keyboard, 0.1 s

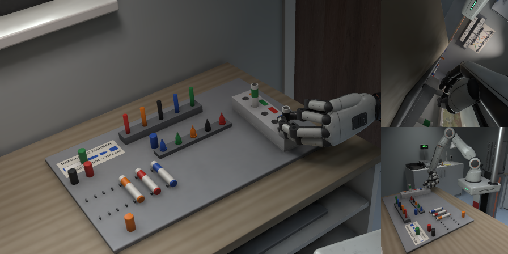R 170 774 1128, -84 11 53, -54 -2 -84, 23, tips 22 44 177, 34 89 179, 9 88 178, -14 57 88, -30 56 80. Base. Camera 858, -5 56 82, 100 9 0

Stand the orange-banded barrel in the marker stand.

> d5 r4 s3 x1 little 0 0 2
